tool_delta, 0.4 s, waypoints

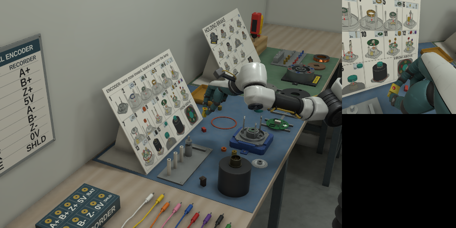R 120 644 1272, -40 92 2, -30 -15 94, 3, tips 15 35 124, 16 61 125, 6 45 63, -10 43 56, -22 42 51. Base. Camera 797, 0 46 89, 100 0 0

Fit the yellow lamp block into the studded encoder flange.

R500500501500500500497t502512496i502489496m500500500r500500500l501499500 B553592368
